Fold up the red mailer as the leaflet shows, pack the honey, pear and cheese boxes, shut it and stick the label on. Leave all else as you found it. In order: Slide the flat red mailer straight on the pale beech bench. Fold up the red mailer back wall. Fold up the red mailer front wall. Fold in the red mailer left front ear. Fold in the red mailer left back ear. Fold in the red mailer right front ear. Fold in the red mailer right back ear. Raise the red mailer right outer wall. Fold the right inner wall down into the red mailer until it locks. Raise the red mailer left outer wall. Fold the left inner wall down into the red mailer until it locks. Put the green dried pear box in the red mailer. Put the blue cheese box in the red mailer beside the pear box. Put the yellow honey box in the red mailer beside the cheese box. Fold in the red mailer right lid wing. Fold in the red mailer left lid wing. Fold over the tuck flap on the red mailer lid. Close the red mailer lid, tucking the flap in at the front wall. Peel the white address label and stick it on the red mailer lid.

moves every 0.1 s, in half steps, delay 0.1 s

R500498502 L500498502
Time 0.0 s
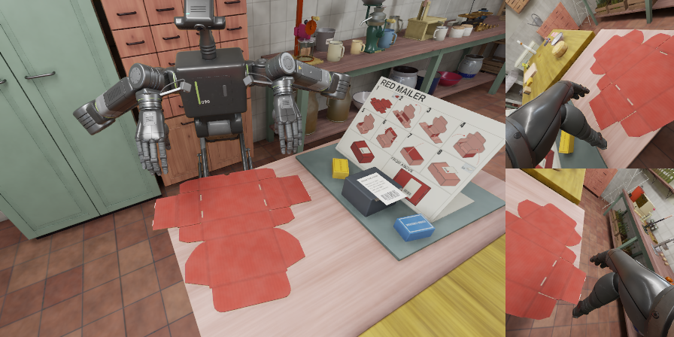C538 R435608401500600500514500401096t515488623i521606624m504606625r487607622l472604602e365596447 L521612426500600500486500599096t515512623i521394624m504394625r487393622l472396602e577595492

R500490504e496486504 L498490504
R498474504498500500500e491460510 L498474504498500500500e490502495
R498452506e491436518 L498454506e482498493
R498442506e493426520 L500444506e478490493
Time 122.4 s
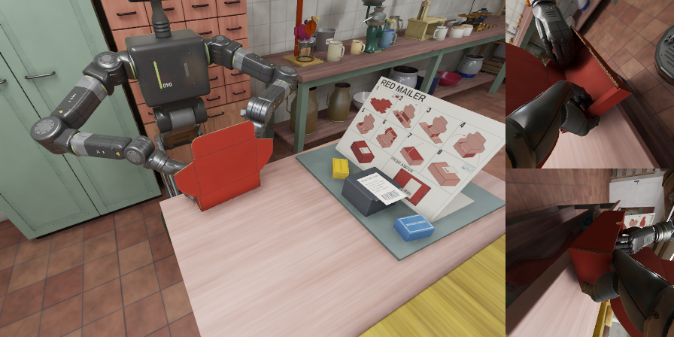C538 R450647401539569439581506558004t517536623i520555624m504554624r488556620l473555609e339603429 L494644426527596496584479550022t519469623i521432625m504432625r488435621l473435609e531595509

hold
hold
L510500499
hold
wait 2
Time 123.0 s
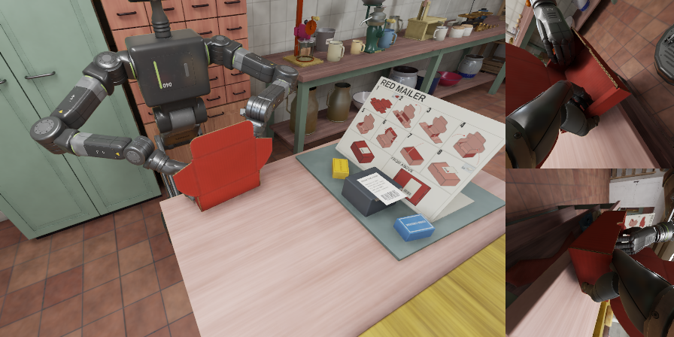C538 R450647401539569439581505559004t517536623i520555624m504554624r488556620l473555609e338603429 L494644426527596496584479550021t519469623i521432625m504432625r488436621l473435609e531594509

hold
L512498501
L512496501t500478492
L512496499
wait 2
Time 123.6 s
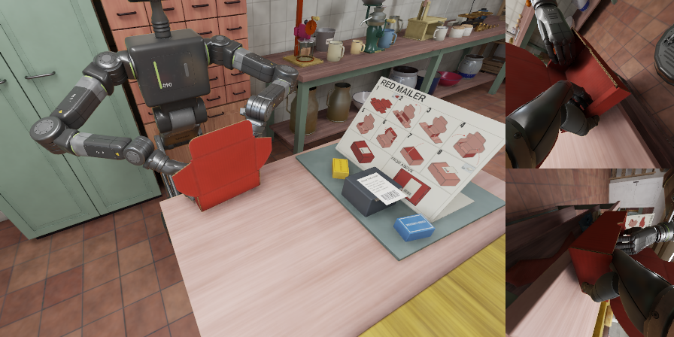C538 R450647401539569439581505559004t517536623i520556624m504554624r488556620l473555609e338603429 L494643426527596496584479550021t519468623i521432625m504432625r488436621l473435609e531594509

hold
L510496501
L510492501
L510492499
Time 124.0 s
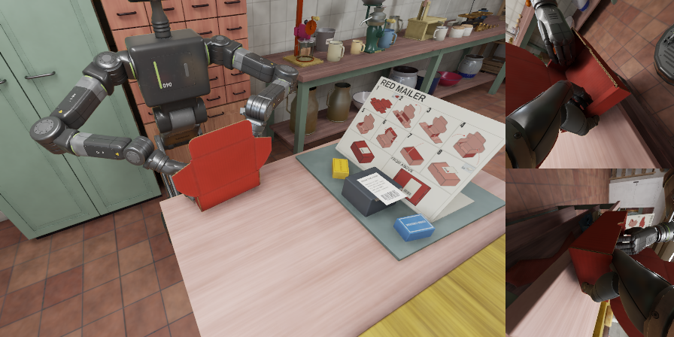C538 R450647401540569439581505559004t517536623i520556624m504554624r488556620l473555609e338603429 L494643426527596496584478550020t519468623i521432625m504432625r488436621l473435609e531594509

Lt501477491i499520494m501513496l500502500
Lr500503499l500504500
hold
R502526498 L506498498t501479491i500516495m500509497r500501500l500504500
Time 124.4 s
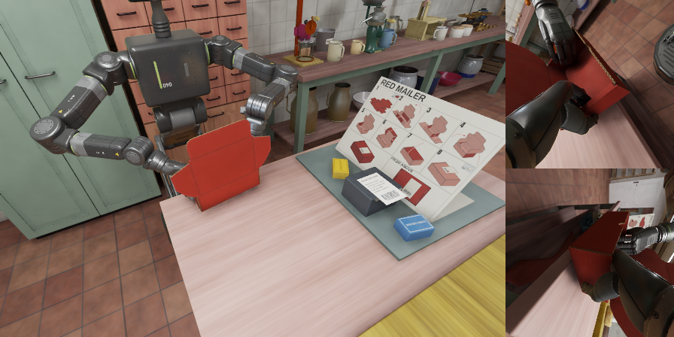C538 R450647400540569439581506559004t517536623i520556624m504554624r488556620l473555609e338603429 L495642426528596496584478550009t519463622i520439624m504439624r488438620l473437609e531593509

Lt501480492
Lm500506498l500502500
L502502498492502498500t500485495i499510497m500505499l500502500
L502506502478506495500t500485494
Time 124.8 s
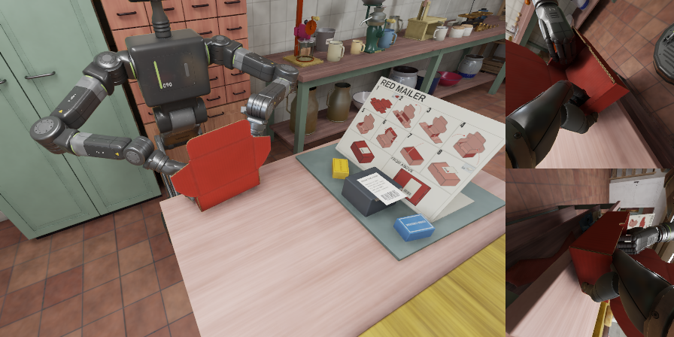C538 R450647400539569439581506559004t517536623i520556624m504554624r488556620l473555609e338603429 L495642427528596496584478550005t519461622i521442624m504442623r488439620l472441609e531593509

L502512504468510492500t500486495i499509497
L502512504464512492500t500485495i500511497m500506498l500502500
L502514504464512492500t499492498i500507498m500504498r500499501
L502514502462512492500t499491497
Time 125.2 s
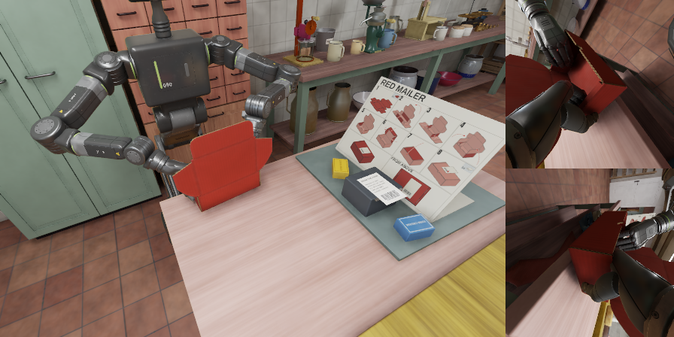C538 R450647401539569439581506558004t517536623i520555624m504554624r488556620l473555609e338603429 L495644427532591474586484548005t519462623i521442625m504443624r488439620l472443610e535596516

L502516502465512490500t500489496i500508497
L502516502463512490500t500490497i500507498m500502499r500501500e511516549
L502518502465512490500t500489496m500503499
L504520502465512490500t500487495i499508497r500502500
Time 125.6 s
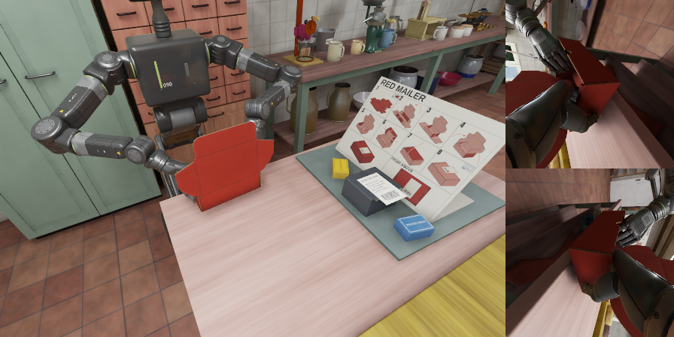C538 R450647401538569438581507558004t517535623i520555624m504554624r488556620l473555609e339603429 L495646427535579449589490545005t519463623i521443625m504443624r488438621l472443609e537600526

L504524502472510492500t500486495i499509497
L502526498t501485495i499510497m501504499l500501500
L502528496r500502500
L504534496t499485494i500509497m501503499
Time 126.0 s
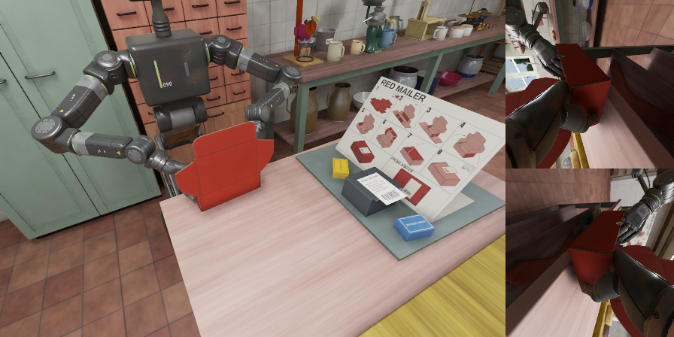C538 R450647401538569438581507558004t517535623i520555624m504554624r488556620l473555609e339603429 L495646427534568435591493541004t518463623i520444625m504444624r488440621l472444609e538603534

L504534496
hold
Lr500502499
hold
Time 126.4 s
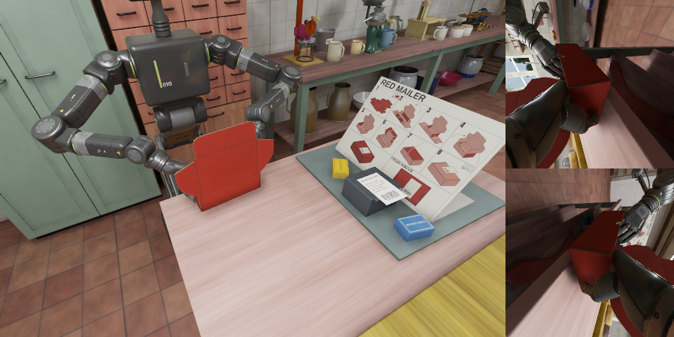C538 R450647401538569438581507558004t517535623i520555624m504554624r488556620l473555609e339603429 L495647427534569436591494541004t517464623i521444625m505445624r488442621l472444609e538603533

hold
R498510496 L506514498
R500498494 L506498496
R505496486496498498500 L511494485498502498500
R509496477496500496500 L518496473496504498500
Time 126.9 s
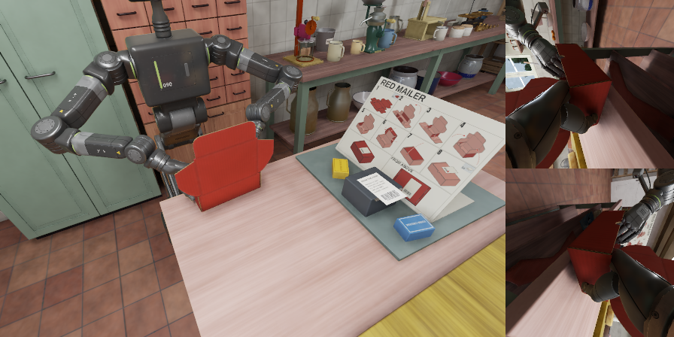C538 R451647400538569439581507558004t517536623i520556624m504555624r488556620l473555609e339603429 L495646427534569437591493541004t517463623i521443625m505444624r488443620l472444609e538603533

R516498471498502498500 L522498465
R518498467498502498500 L524498461498504498500
R520498465498502498500 L525498457498504500500
R518500465500502498500t499509497i500494498m500498499r500501501 L524500459498506500500t499489497i499509497r500499501
